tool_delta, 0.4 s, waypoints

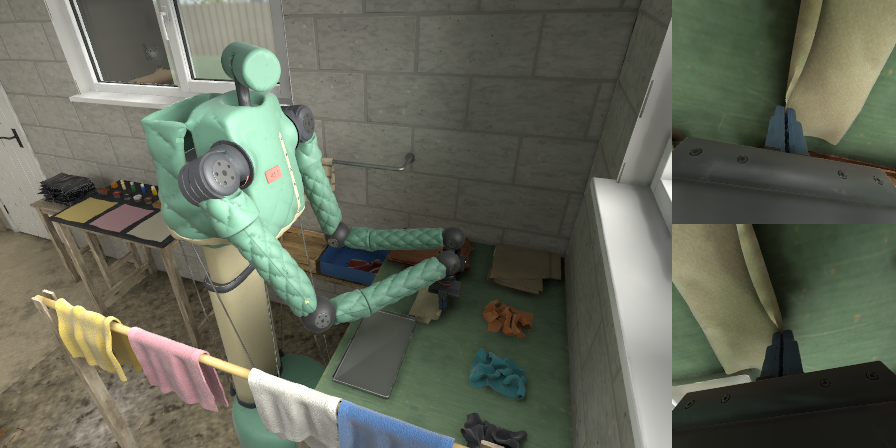R 346 1127 1170, 0 100 0, 92 0 -40, 2. L 405 1128 1326, 0 100 0, -92 0 40, 2. Base. Camera 1974, -3 53 85, 100 6 0

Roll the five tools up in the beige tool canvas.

R499516513500500500501 L499486512500500500501 B500500500
